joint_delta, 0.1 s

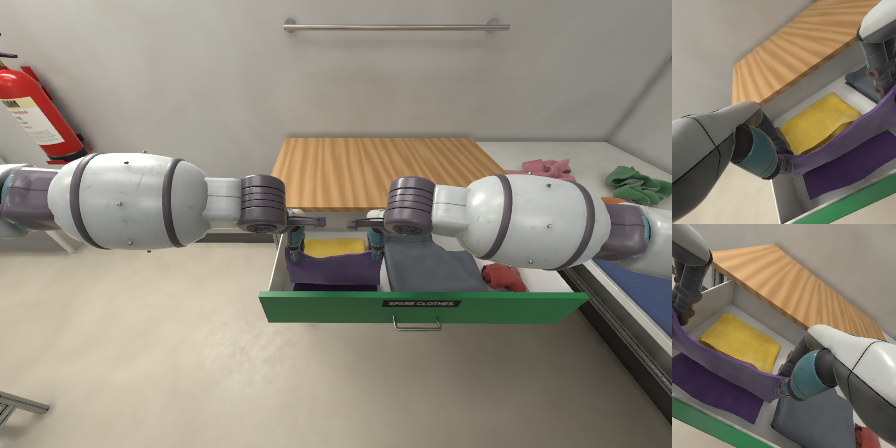R joints 107 48 -88 124 46 -81 78, 661 -104 187, -7 0 -100, 100 0 -7, 0, tips 21 48 155, 30 65 155, 6 61 153. L joints 122 47 -104 124 50 -73 85, 662 106 188, -8 0 -100, -100 0 8, 0, tips 20 -47 154, 31 -63 155, 7 -63 154. Torso joints 381. Base. Head 0 42. Camera 237 0 672, 74 0 -67, 0 -100 0

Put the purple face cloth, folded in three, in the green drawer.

R494501498504500498503500t505539483i499475489m501491496 L494501499503502499501500t505463483i497524489m500510495 B500500500 E500499
